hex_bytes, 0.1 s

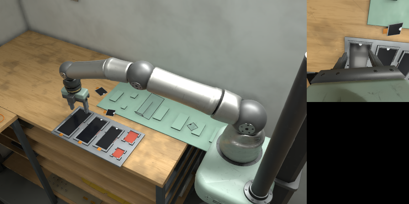R -355 938 958, 0 100 2, 94 1 -33, 66. Base. Camera 990, -1 69 73, 100 1 0

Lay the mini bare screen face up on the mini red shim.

95284E8138178306267A1800800800
